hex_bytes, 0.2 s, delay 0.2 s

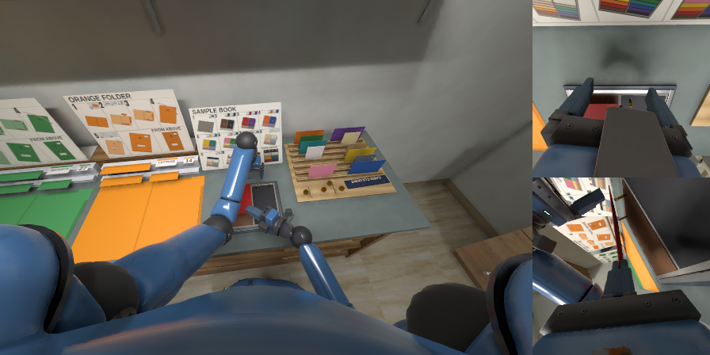R -67 644 306, -82 19 54, 4 96 -27, 1. L -74 668 498, -1 100 8, 100 2 -7, 94. Base. Camera 731, 0 81 58, 100 0 0

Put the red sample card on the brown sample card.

7E682883C80A81B809FEE800800800800800800000800800800
